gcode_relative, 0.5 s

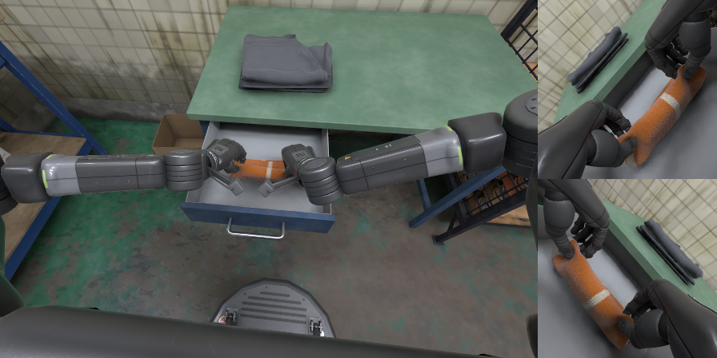R 457 -10 778, 18 2 -98, 92 34 17, 0, tips 17 44 123, 17 61 126, 2 57 125, -12 50 121, -27 55 110. L 458 141 778, 19 -3 -98, -92 35 -18, 5, tips 18 -47 123, 22 -67 126, 4 -66 125, -12 -57 120, -28 -62 109. Base. Head 6 54. Camera 102 8 1324, 51 6 -86, 10 -99 -1

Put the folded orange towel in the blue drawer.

T1 G91 G1 X-8.1 Y-0.6 Z-9.9 A0.1 B2.3 C-0.3 S0.3
T2 G91 G1 X-8.0 Y-0.3 Z-9.5 A0.1 B2.5 C0.3 S0.0
